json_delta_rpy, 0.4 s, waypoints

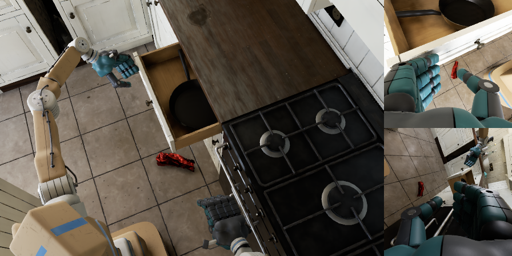R 507 38 894, -14 88 -45, 37 47 80, 26, tips 0 -28 180, 43 24 184, 14 24 184, -14 24 184, -43 24 184. L 399 777 801, 57 -34 -75, -46 -89 5, 43, tips 0 37 180, 43 -32 183, 14 -32 183, -14 -32 183, -43 -32 183. Camera 383 -204 2164, 13 41 -90, 92 -38 -4

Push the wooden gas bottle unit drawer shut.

{"right": {"position": {"x": 0.1, "y": 0.5, "z": -0.1}, "thumb": {"thumb_x": 0.0, "thumb_y": 0.2, "thumb_z": 0.1}, "index": {"index_x": 0.0, "index_y": 0.1, "index_z": -0.1}, "middle": {"middle_x": 0.0, "middle_y": 0.1, "middle_z": -0.1}, "ring": {"ring_x": 0.0, "ring_y": 0.1, "ring_z": -0.1}, "little": {"little_x": 0.0, "little_y": 0.1, "little_z": -0.1}}, "left": {"position": {"x": 90.7, "y": 0.5, "z": -1.1}, "rotation": {"roll": -0.4, "pitch": -1.3, "yaw": 12.8}, "grip": 0.29, "thumb": {"thumb_x": 0.0, "thumb_y": 0.2, "thumb_z": 0.0}, "index": {"index_x": 0.0, "index_y": -5.0, "index_z": 1.0}, "middle": {"middle_x": 0.0, "middle_y": -1.7, "middle_z": 0.5}, "ring": {"ring_x": 0.0, "ring_y": -1.7, "ring_z": 0.5}, "little": {"little_x": 0.0, "little_y": -1.7, "little_z": 0.5}}}
